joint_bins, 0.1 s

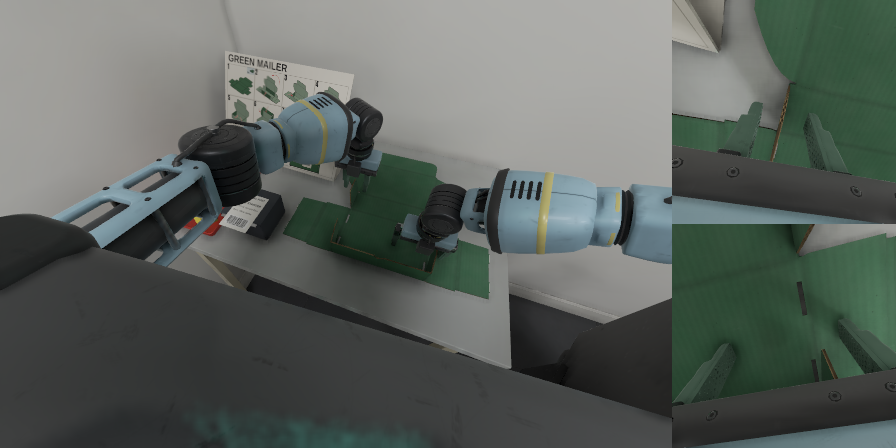R joints 109 20 -120 93 75 -59 84, 505 -99 16, 19 -1 -98, -6 -100 0, 110. L joints 97 6 -88 41 80 -78 33, 640 101 57, 5 0 -100, -6 -100 0, 45. Torso joints 457. Base. Head 16 55. Camera 148 19 563, 55 16 -82, 28 -96 0

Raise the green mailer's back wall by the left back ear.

128 128 128 128 128 128 128 254 128 127 128 126 128 128 127 29 128 128 128 128 128 128
